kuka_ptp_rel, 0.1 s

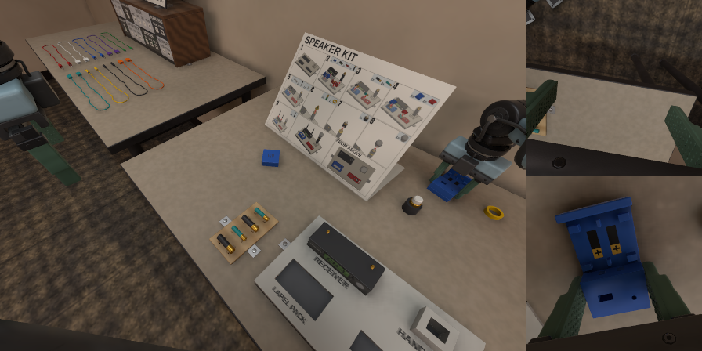R joints 116 42 -99 54 -86 79 62, 638 -421 22, 0 0 -100, -76 -65 0, 56. L joints 144 71 -93 116 106 -104 6, 420 360 240, -1 0 -100, 66 75 -1, 110. Torso joints 364. Base. Camera 207 10 483, 66 9 -75, 13 -99 0

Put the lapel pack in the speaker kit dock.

R: PTP_REL {A1 0.40, A2 0.18, A3 0.06, A4 0.34, A5 -0.01, A6 0.40, A7 0.15}
R: GRIP(45.6)
